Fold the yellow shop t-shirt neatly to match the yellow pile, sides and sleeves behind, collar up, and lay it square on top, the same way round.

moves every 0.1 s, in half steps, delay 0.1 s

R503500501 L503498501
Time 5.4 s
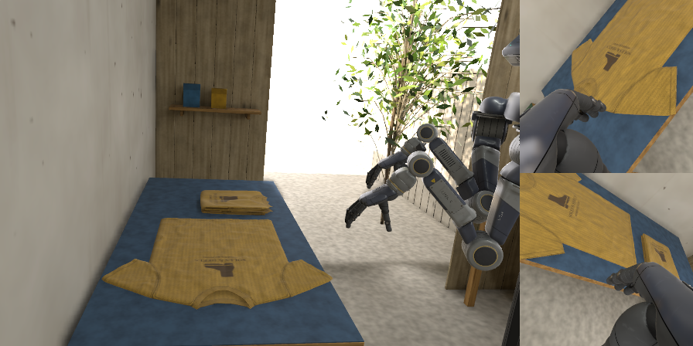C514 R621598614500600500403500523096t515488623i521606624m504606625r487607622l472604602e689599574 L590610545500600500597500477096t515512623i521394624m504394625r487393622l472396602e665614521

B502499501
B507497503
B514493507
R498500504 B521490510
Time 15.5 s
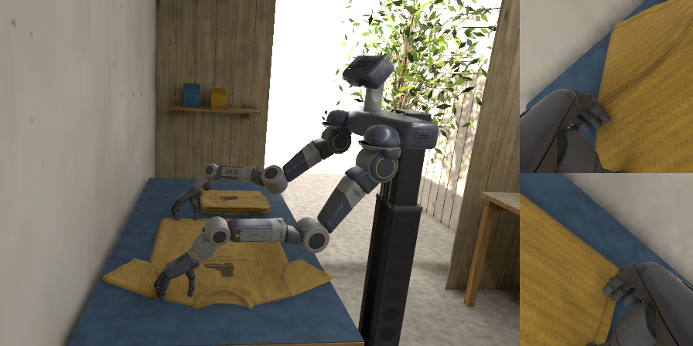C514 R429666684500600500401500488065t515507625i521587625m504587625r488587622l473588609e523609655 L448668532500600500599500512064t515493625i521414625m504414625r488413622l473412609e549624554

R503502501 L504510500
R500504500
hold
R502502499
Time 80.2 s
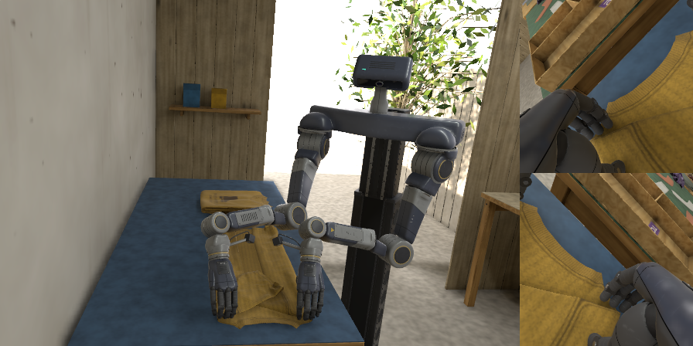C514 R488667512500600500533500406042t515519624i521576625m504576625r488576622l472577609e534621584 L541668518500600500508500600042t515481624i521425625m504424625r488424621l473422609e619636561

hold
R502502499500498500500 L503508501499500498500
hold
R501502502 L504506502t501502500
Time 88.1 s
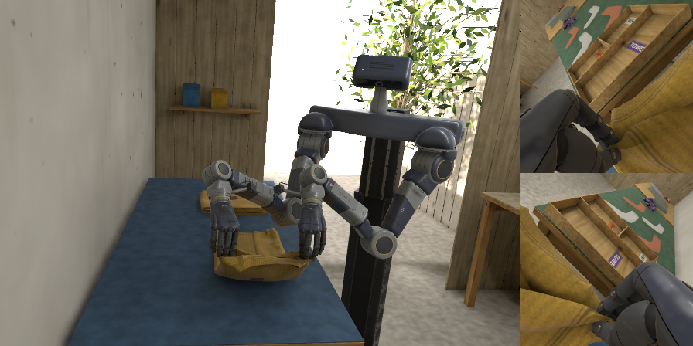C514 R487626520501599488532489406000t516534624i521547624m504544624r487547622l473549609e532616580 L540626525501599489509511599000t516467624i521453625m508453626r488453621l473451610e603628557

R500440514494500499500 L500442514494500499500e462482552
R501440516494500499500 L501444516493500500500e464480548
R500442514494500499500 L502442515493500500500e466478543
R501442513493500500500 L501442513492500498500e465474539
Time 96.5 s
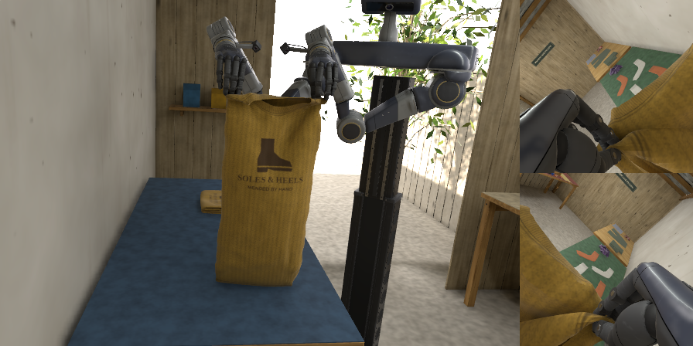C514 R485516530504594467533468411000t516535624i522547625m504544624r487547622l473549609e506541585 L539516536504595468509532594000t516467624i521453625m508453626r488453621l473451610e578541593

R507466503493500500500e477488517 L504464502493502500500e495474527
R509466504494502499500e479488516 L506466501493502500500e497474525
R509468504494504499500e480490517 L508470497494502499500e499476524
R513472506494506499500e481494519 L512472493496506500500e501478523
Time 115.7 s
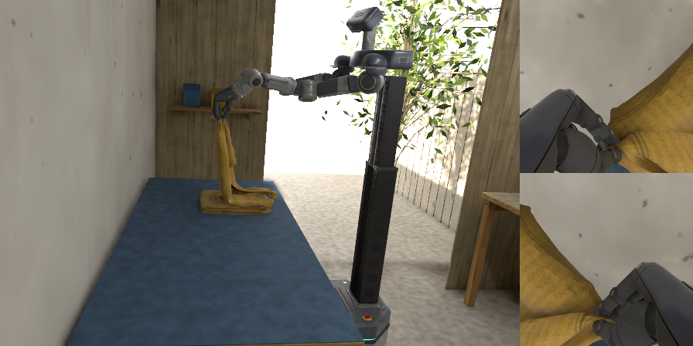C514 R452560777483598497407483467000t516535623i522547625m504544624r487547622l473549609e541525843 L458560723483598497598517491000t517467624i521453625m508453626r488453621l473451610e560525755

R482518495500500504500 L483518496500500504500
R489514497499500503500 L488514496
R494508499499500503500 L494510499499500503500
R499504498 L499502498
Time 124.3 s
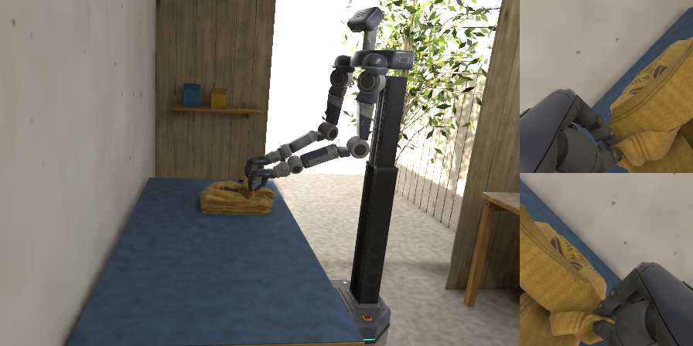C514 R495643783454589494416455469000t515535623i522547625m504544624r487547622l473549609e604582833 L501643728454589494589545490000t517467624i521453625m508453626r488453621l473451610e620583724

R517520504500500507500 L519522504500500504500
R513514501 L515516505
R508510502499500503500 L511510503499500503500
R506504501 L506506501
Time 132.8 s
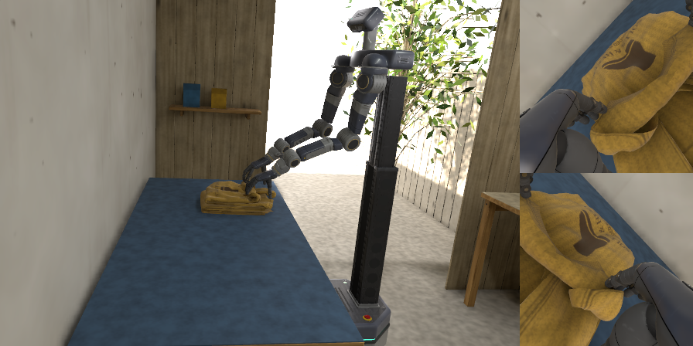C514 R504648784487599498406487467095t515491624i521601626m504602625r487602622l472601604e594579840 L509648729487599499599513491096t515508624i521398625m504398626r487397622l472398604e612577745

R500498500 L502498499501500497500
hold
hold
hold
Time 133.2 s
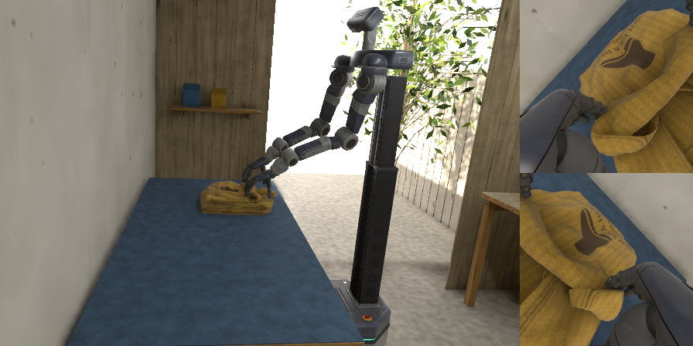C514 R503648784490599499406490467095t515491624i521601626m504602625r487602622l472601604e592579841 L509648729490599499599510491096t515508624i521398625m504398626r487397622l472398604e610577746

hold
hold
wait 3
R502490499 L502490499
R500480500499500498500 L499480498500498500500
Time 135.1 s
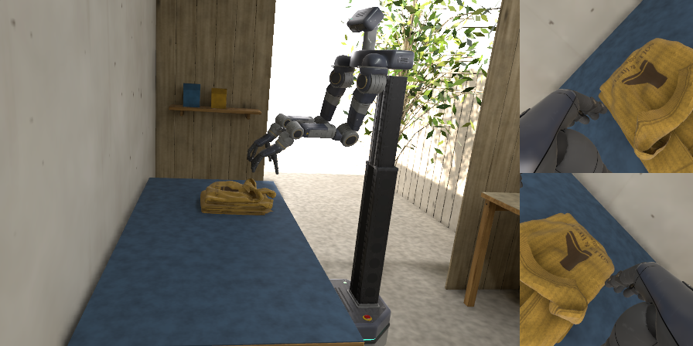C514 R510617788498600499406498467095t515491624i521601626m504602625r487602622l472601604e594577848 L516617727497600500600503492096t515508624i521398625m504398626r487397622l472398604e612573754

R526472507 L525474498
R518482505 L518482498501500497500
R510492501 L509490499
R504498500502500499500
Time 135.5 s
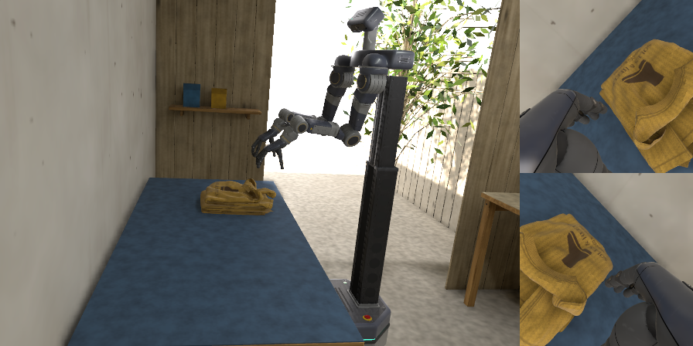C514 R514612789500600499406499467095t515491624i521601626m504602625r487602622l472601604e597577849 L521612727500600500600500492096t515508624i521398625m504398626r487397622l472398604e615574754

hold
hold
R502498499
hold
hold
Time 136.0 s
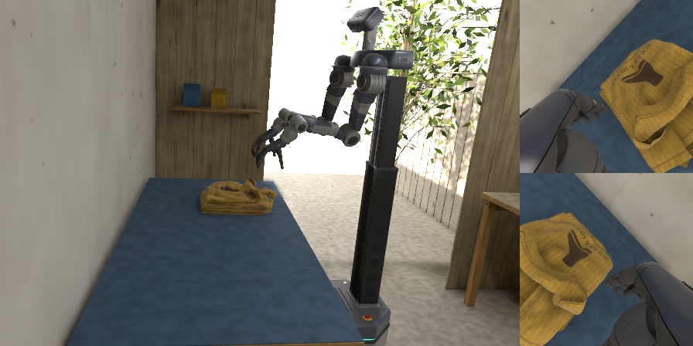C514 R514612789500600500406500467095t515491624i521601626m504602625r487602622l472601604e596577849 L520612727500600500600500492096t515508624i521398625m504398626r487397622l472398604e615574755

hold
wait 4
R506502498499500503500t500506500i500496499m500495500r500496500l500496502
R511504498497502507500i500493499
R516508499496504509500t500505500i500497499m500495500r500495500l500496502
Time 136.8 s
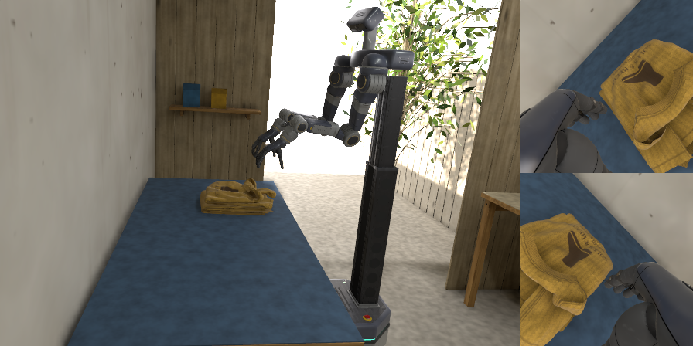C514 R515612789499600499406499467088t515495624i521597626m504599625r487600622l472598605e597577849 L520612727500600500600500492096t515508624i521398625m504398626r487397622l472398604e615574755

R517508497496504512500m500499500r500496500e550512482
R516510495495504518500t500507501i500498501m500497500e543504501
R517514494494506520500t499501500i500498500r500498500e533494526
R520518494494506520500t500504500i500497500m500499500e526486538
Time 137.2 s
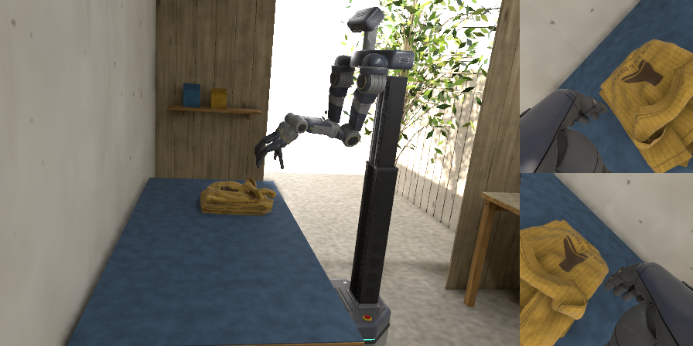C514 R517615788487599496405487471079t515501625i521595626m504596625r487596622l472596607e608580846 L521612727500600500600500492096t515508624i521398625m504398626r487397622l472398604e615574755

R521522496494506520500t500498500i499500500m500499500e518484540
R521524496496506519500t500498500i500501500e512484535
R522526493496504519500e512488526
R519526493494504520500e511492517
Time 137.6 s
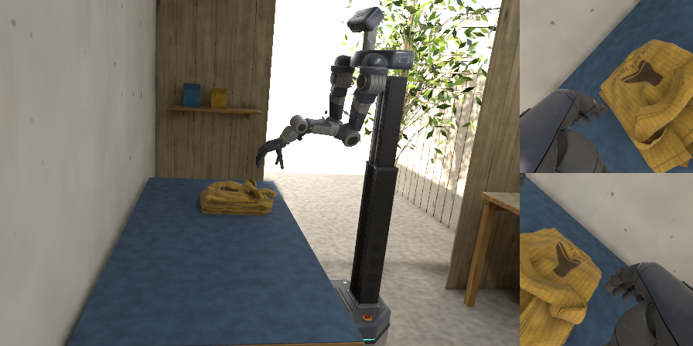C514 R520619787472596493407471476080t515500625i521594625m504594625r487595622l472596607e613576855 L520612727500600500600500492096t515508624i521398625m504398626r487397622l472398604e615574755

R517526494494506520500e509496511
R517528494496506519500e505496504 L503498498
R516528492496506519500e498498504
R516530492495506522500e478498507
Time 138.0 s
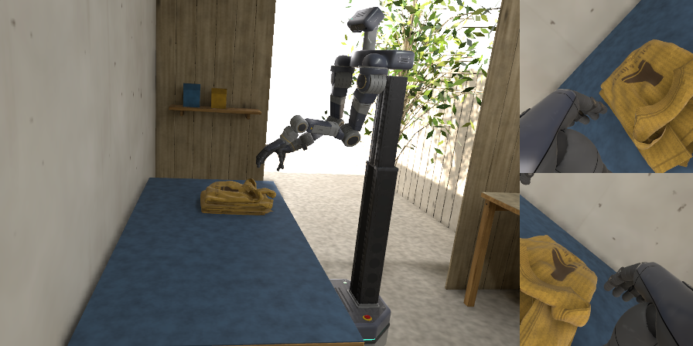C514 R524626786457590491412456481080t515499625i521594625m504594625r487595622l472596607e615575858 L521612727500600500600500492096t515508624i521398625m504398626r487397622l472398604e615574755

R516532492495506522500e459496509
R514532491496506524500e446498501
R514534491494506525500e448504485
R514536491494506525500e465512470
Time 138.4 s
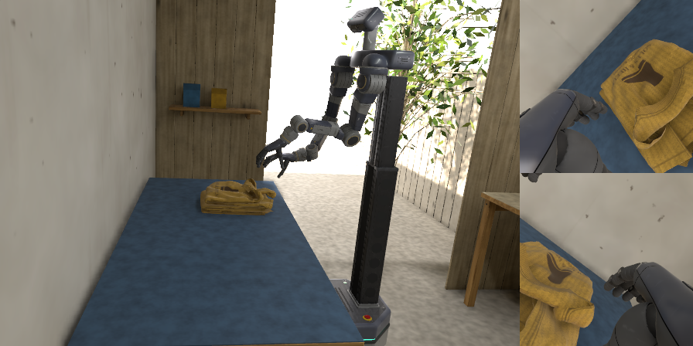C514 R526633784441580490421441486080t515499625i521594625m504594625r487595622l472596607e607574859 L521612727500600500600500492096t515508624i521398625m504398626r487397622l472398604e615574755

R514538491496506524500
R512540493497504521500
R507542493498502515500
R502544496499502510500
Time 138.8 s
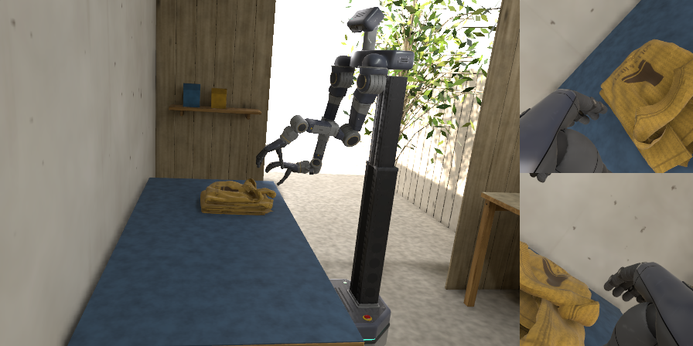C514 R528641783428569490432427491080t515499625i521594625m504594625r487595622l472596607e603578850 L521612727500600500600500492096t515508624i521398625m504398626r487397622l472398604e615574755

R502546499498502508500
R500542500499500506500
R498536501499500503500e542512438
R497526502e551510435
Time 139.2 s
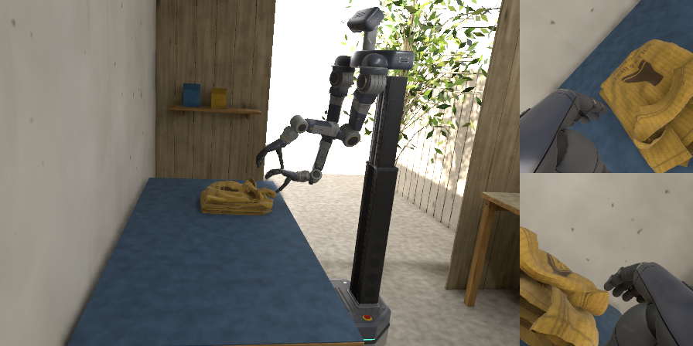C514 R527651782424564490436423492080t515499625i521594625m504594625r487595622l472596607e606582838 L520612727500600500600500492096t515508624i521398625m504398626r487397622l472398604e615574755

R502520499e541506441
R503512498e523502465
Re507500489
hold
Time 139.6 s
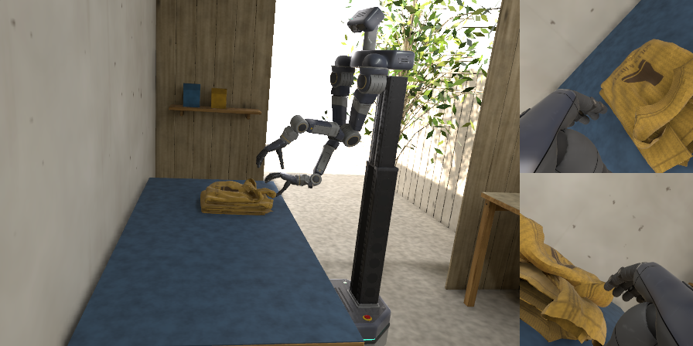C514 R527655782424564490436423492080t515499625i521594625m504594625r487595622l472596607e615583826 L521612727500600500600500492096t515508624i521398625m504398626r487397622l472398604e615574755

hold
hold
hold
R503496498
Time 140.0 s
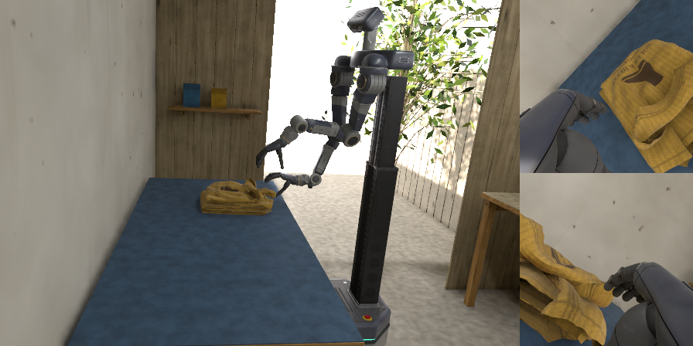C514 R527655782424564490436423492080t515499625i521594625m504594625r487595622l472596607e615583826 L520612727500600500600500492096t515508624i521398625m504398626r487397622l472398604e615574755

hold
hold
hold
R501502502
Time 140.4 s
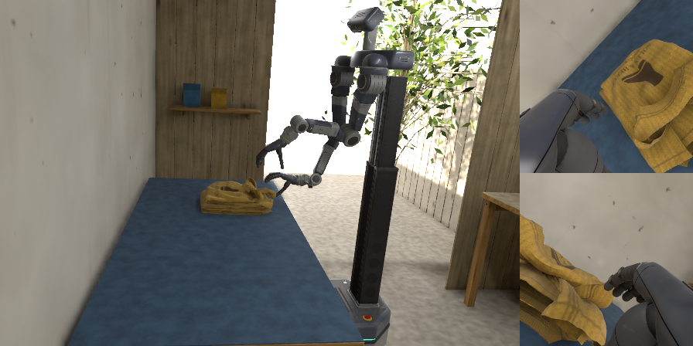C514 R527655782424564490436423492080t515499625i521594625m504594625r487595622l472596607e615583827 L521612727500600500600500492096t515508624i521398625m504398626r487397622l472398604e615574755

R502506503e512498471
R500510504501500502500e514498455
R501512502e507498451
R497512499501500502500e492498460
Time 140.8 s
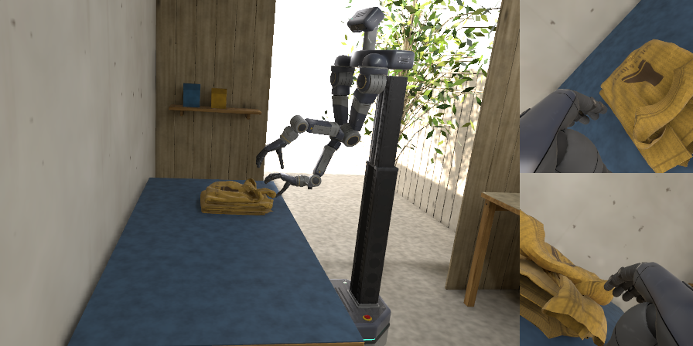C514 R527657783424564490437423492080t515499625i521594625m504594625r487595622l472596607e617583821 L521612727500600500600500492096t515508624i521398625m504398626r487397622l472398604e615574755

R493508500e480498475
Re485500491
R497498502
hold
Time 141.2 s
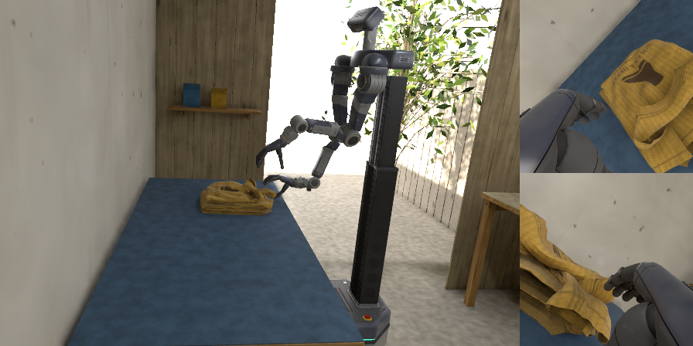C514 R525658783423563490437423491080t515499625i521594625m504594625r487595622l472596607e614582815 L520612727500600500600500492096t515508624i521398625m504398626r487397622l472398604e615573755

hold
hold
hold
Rt500503500i500496500m500496500r500496500l500497501
R500498500499500503500t500504500i500495500m500495500r500495500l500496502
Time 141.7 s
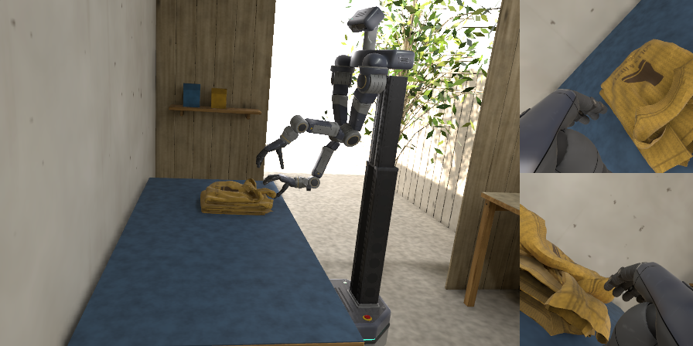C514 R525658783423563490437423491080t515499625i521594625m504594625r487595622l472596607e614583815 L521612727500600500600500492096t515508624i521398625m504398626r487397622l472398604e615573755

Ri500495500m500495500r500495500
Rt500503500i500495500m500495500r500495500l500493502
R503500501500500500500t500503500i500495500m500495500r500495500l500492501
Rt500503500i500495500m500495500r500495500
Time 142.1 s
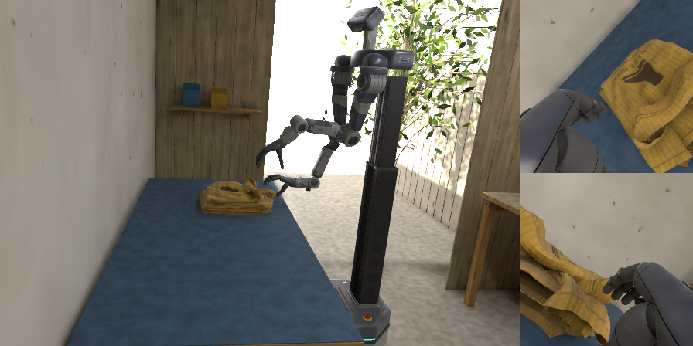C514 R525658783423563490438422492068t515504625i521587625m504587625r487588622l472588609e614582815 L521612727500600500600500492096t515508624i521398625m504398626r487397622l472398604e615573755

Rt500503500i500495500m500495500r500495500l500496500
Rt500503500i500495500m500495500r500495500l500495500
Rt500504500i500495500m500495500r500495500l500495500
Rt500504500i500495500m500495500r500495500l500496500
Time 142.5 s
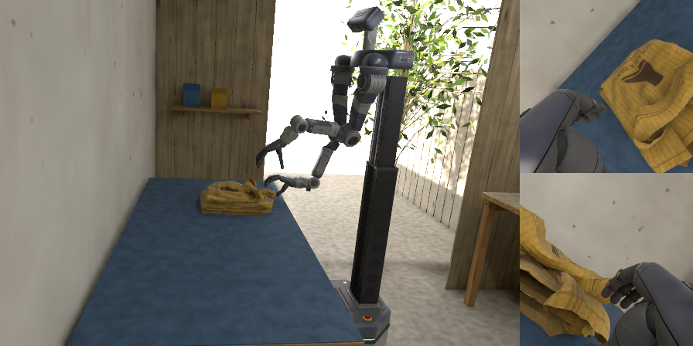C514 R525658783423563490438422492058t515508625i521581625m504581625r487581622l472581609e614582815 L521612727500600500600500492096t515508624i521398625m504398626r487397622l472398604e615573755

Rt500504500i500495500m500495500r500495500l500495500
Rt500504500i500495500m500495500r500495500l500495500
Rt500505500i500495500m500495500r500495500l500495500
Rt500505500i500495500m500495500r500495500l500495500
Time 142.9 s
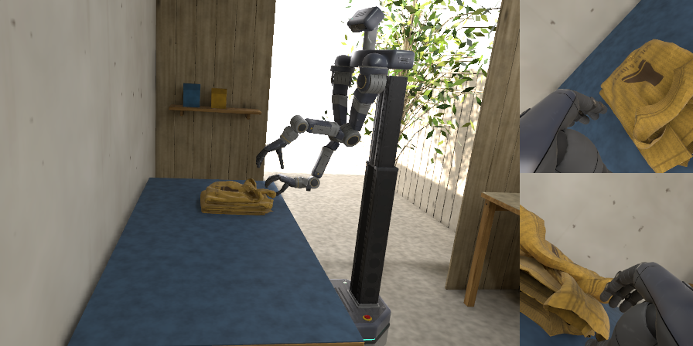C514 R525658783423563490438422492047t515512625i521575625m504574625r487575622l472575609e614582815 L521612727500600500600500492096t515508624i521398625m504398626r487397622l472398604e615573755

Rt500505500i500495500m500495500r500495500l500495500
Rt500506500i500495500m500495500r500495500l500495500
Rt500506500i500495500m500495500r500495500l500495500
Rt500506500i500495500m500495500r500495500l500495500
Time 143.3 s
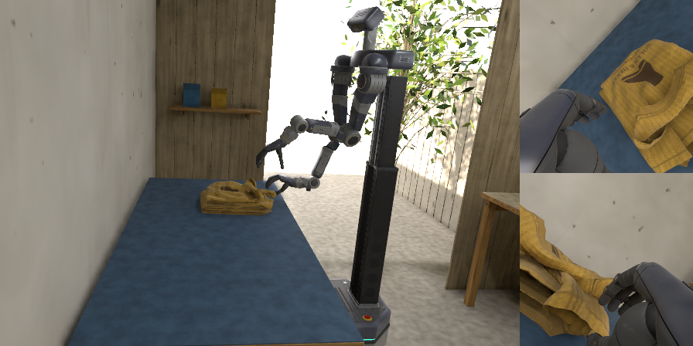C514 R525658783423563490438422492034t515519625i521568625m504568625r487569622l472568609e614582815 L521612727500600500600500492096t515508624i521398625m504398626r487397622l472398604e615573755

Rt500506500i500495500m500495500r500495500l500495500
Rt500506500i500495500m500495500r500495500l500494500
Rt500506500i500495500m500495500r500495500l500494500
Rt500506500i500495500m500495500r500495500l501494500
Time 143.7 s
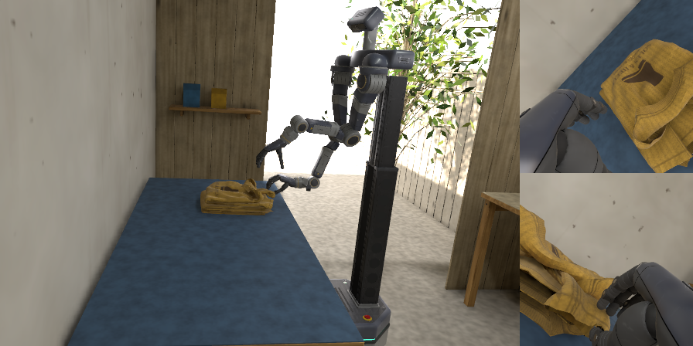C514 R525658783423563490438422492021t515526625i521562626m504562625r487562622l472561609e614582815 L521612727500600500600500492096t515508624i521398625m504398626r487397622l472398604e615573755

Rt500506500i500495500m500495500r500495500l501494500
Rt500506500i500494500m500495500r500494500l500494500
Rt500506500i500494500m500494500r500494500l500494500
Rt500507500i500494500m500494500r500494500l500494500
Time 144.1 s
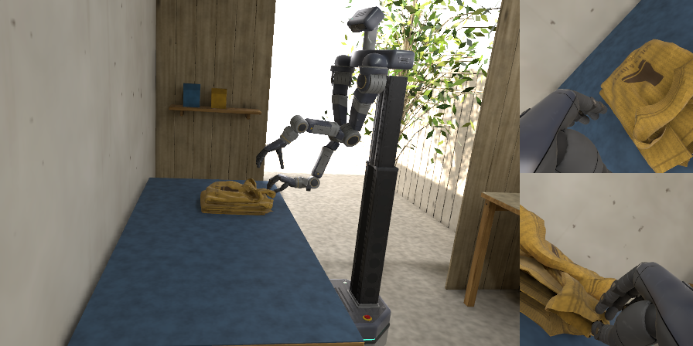C514 R525658783423563490438422492007t515533625i521555626m504555626r487555622l472554610e614582815 L521612727500600500600500492096t515508624i521398625m504398626r487397622l472398604e615573755

Rt500507499i500494499m500494499r500494500
Rt500507499i500493498m500494499r500494500
Rt500507499
Rt500509498m500499499
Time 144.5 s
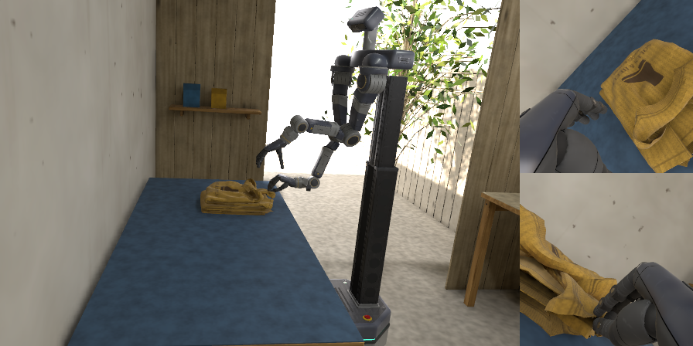C514 R525658783423563490438422492000t515537625i522552626m504549626r487548622l472549610e614582815 L521612727500600500600500492096t515508624i521398625m504398626r487397622l472398604e615573755

Rt502522491i498487495m500495497
Rt504534483i497480491m501491495
Rt505537480i497477489
Rt504531483m501490494e505506511
Rt505529484m499490494e509512518
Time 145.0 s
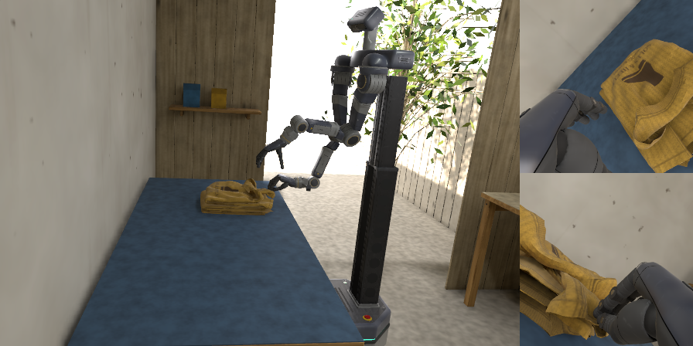C514 R525658783423563490438422492000t514546623i521549625m506549626r487547622l472549610e614582815 L521612727500600500600500492096t515508624i521398625m504398626r487397622l472398604e615573755

Re509514522
Re506514532 Le491506508
Re501516539 Le489508509
Rt507527485i498479490m503491495e494518546 Le490514506
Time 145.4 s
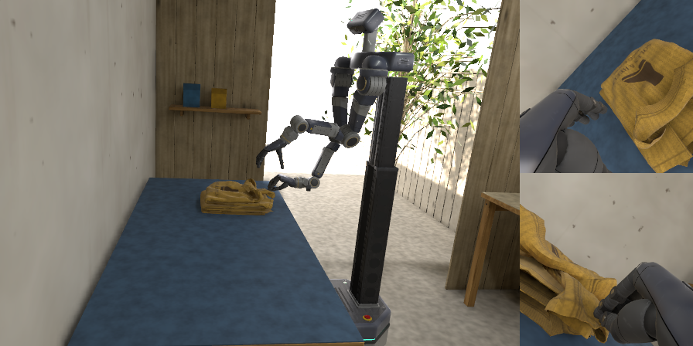C514 R525658783423563490438422492000t512548622i521550625m502548625r487547622l472549610e616585820 L521612727500600500600500492096t515508624i521398625m504398626r487397622l472398604e614575756

Re486520553 Le489516505
R501498502t503502500i500496498m501500499r500504500l500504500e480520555 L503496501e488518507
Rt503507497i499494497m499499498e477520550 Le487520506
Rt503509497i499492497m499498498e481522545 Le485520507
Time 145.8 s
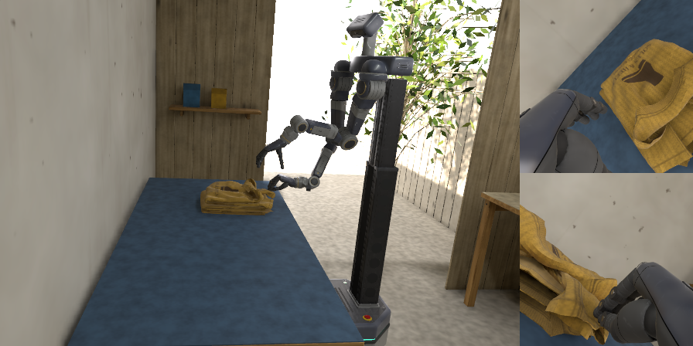C514 R525658783423563490438422492000t514547623i522551626m505549625r487547622l472549609e613590832 L521612727500600500600500492096t515508624i521398625m504398626r487397622l472398604e612579757

Rt503516492i498486494m500495497e486522537 Le484520508
R503498501t503510495i499489496m500496498e489522535 Le484522508
Rt501501499i499495498m500499500e491524531 Le482522509
Rt501495501i499499500m500501501e493524530 Le482522509
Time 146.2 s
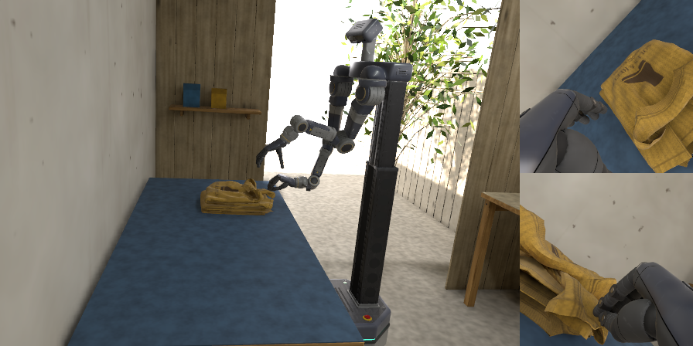C514 R525658783423563490438422492000t514549622i523551626m503550625r487551622l472553610e609595841 L521611727500600500600500492096t515508624i521398625m504398626r487397622l472398604e610584759

Rm500501500e494526528 Le479522508
Re496526524 Le479522508
Rt500498500e493524523 Le479520508
Ri500498499e489524524 Le479520508
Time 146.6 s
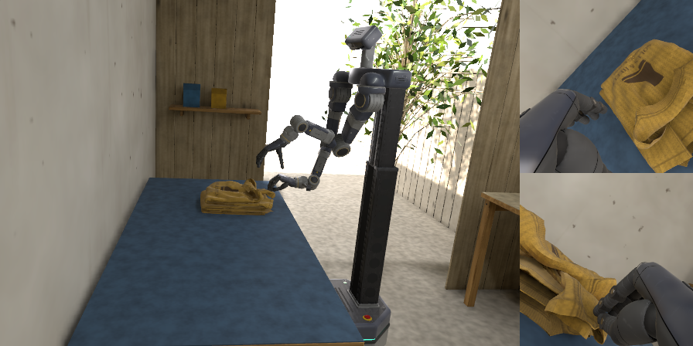C514 R525658783423563490438422492000t514546622i522552626m503550625r487551622l472553610e608600847 L521611727500600500600500492096t515508624i521398625m504398626r487397622l472398604e606589761

Re482522523 L502500499e479520508
Re479520523 Le481518507
Re480520520 Le481516507
Re483520518 Le481516507
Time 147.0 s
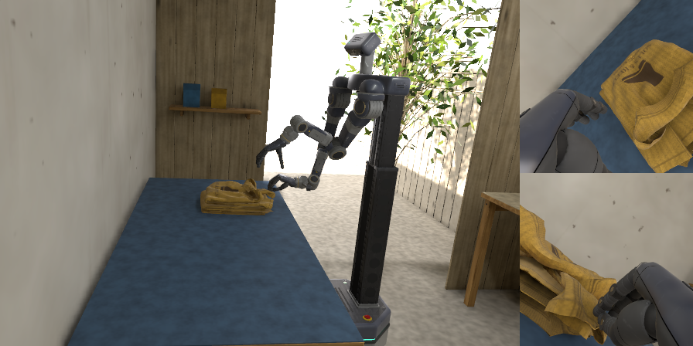C514 R525658783423563490438422492000t514546622i523552626m503550625r487551622l472553610e604605853 L520612727500600500600500492096t515508624i521398625m504398626r487397622l472398604e602593763

R502500499i500499500e484518515 Le482516505
Re484516512 Le483514503
Re486514511 Le486510504
Rt500498500e489514509 Le486510504
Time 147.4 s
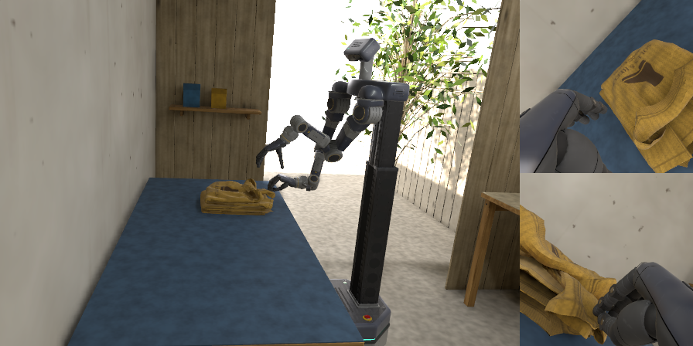C514 R525658783423563490438422492000t514546622i523552626m503550625r487551622l472553610e601609856 L520612727500600500600500492096t515508624i521398625m504398626r487397622l472398604e598597764

Re491512508 Le488510503
hold
Re496508505 L502500499e492506503
Le492506503
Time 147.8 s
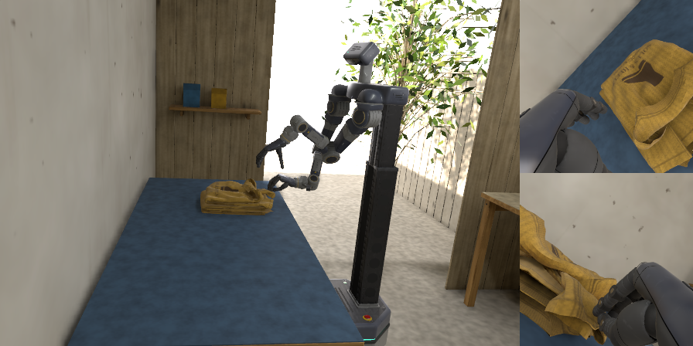C514 R525658783423563490438422492000t514545621i523552626m503550625r487551622l472553610e599612858 L520611727500600500600500492096t515508624i521398625m504398626r487397622l472398604e596599765

hold
R502500499
hold
hold
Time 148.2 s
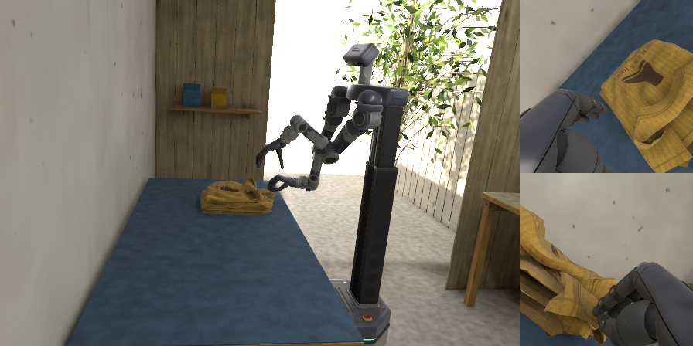C514 R525658783423563490438422492000t514544621i523551626m503550625r487551622l472553610e598613859 L520612727500600500600500492096t515508624i521398625m504398626r487397622l472398604e595600765

hold
R504500500t500495502i500503501m500504501r500505501l499504501e488500503
R507500500t500479504i501518503m499518503r499519502l497515503e479496504
R508500502t500465502i502534502m500533501r500529501l500527502e478494502
R508500502t501466500i500531500m501527500r501528499l501529499e477492501
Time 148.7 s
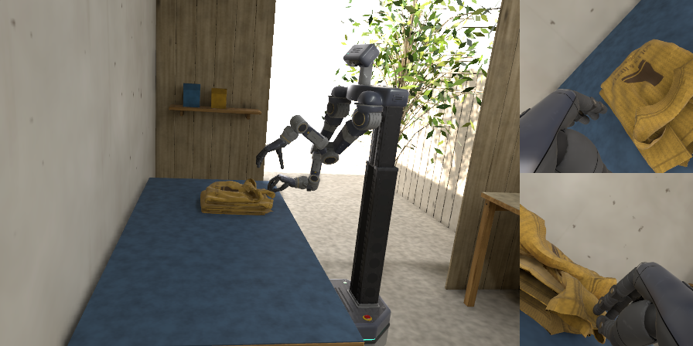C514 R526658783423563490438422492005t513537624i523557627m503557627r487558623l471559611e596612859 L520612727500600500600500492096t515508624i521398625m504398626r487397622l472398604e595600765

R509502499499500503500t501479499i498521498m501514498l502518498e476494499
Ri498513497m501509498r500510498l502510497e476494496
R507500500i499506497r500505499l501506498e477494498
R507500500i500503498e477494498
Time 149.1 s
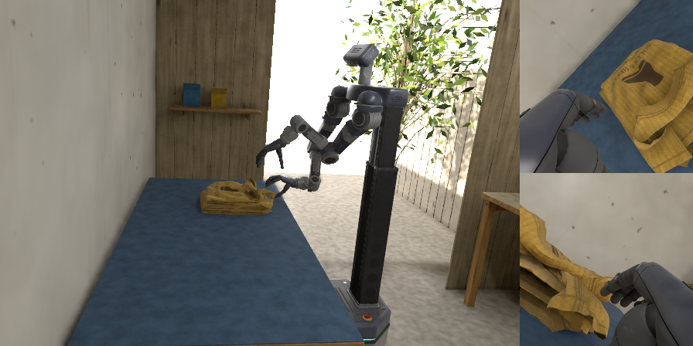C514 R527659783422562490439421492065t514505624i522586628m503584626r488586622l472586610e591611859 L520612727500600500600500492096t515508624i521398625m504398626r487397622l472398604e595600765

Rt501501500i499499498e478496495
R504502500i499499499
Re488498496
R503500501499500503500
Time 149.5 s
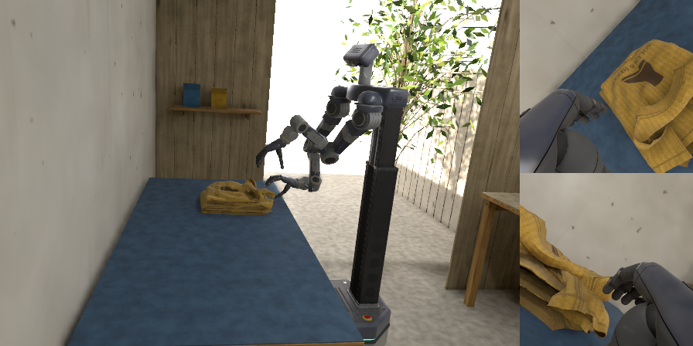C514 R528659784422562490439421492068t515505624i521588625m504588625r488588622l472591609e587610859 L520612727500600500600500492096t515508624i521398625m504398626r487397622l472398604e595600765

R502500499
R502502499
hold
R502500499
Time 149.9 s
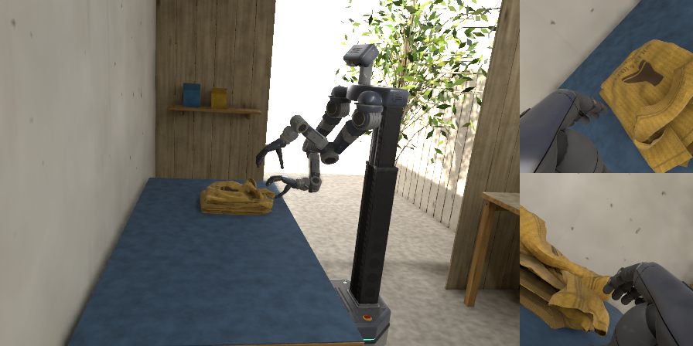C514 R528659784421561490440421492068t515505624i521588625m504588625r488588622l472591609e585610858 L520612727500600500600500492096t515508624i521398625m504398626r487397622l472398604e595600765

R502500499501500502500
R502502499499500503500
hold
hold
